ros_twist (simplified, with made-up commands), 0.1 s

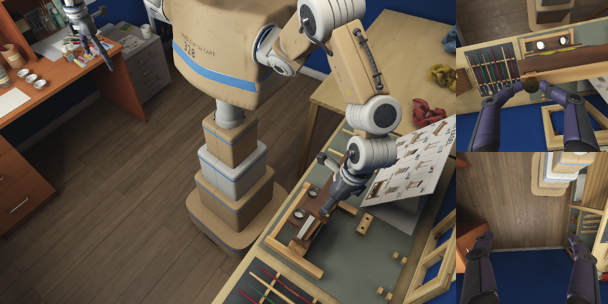R 337 -231 542, 0 0 -100, 0 100 0, 126, tips 0 -74 146, 0 74 147. L 227 579 401, 1 -12 -99, -100 4 -2, 22, tips 0 19 145, 0 -20 146. Base. Camera 643 673 1100, -41 -46 -79, -68 73 -6

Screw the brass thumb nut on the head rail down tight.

right_twist: {linear: {x: 0.000, y: 0.000, z: 0.000}, angular: {x: 0.00, y: 0.00, z: 0.00}}
right_gripper: {position: 0.126}
right_thumb: {thumb_x: 0.000, thumb_y: 0.000, thumb_z: 0.000}
right_index: {index_x: 0.000, index_y: 0.000, index_z: 0.000}
left_twist: {linear: {x: 0.003, y: -0.005, z: -0.001}, angular: {x: 0.02, y: -0.30, z: -2.15}}
left_gripper: {position: 0.006}
left_thumb: {thumb_x: 0.000, thumb_y: 0.000, thumb_z: 0.000}
left_index: {index_x: 0.000, index_y: 0.000, index_z: 0.000}
cmd_vel: {linear: {x: 0.000, y: 0.000}, angular: {z: 0.00}}
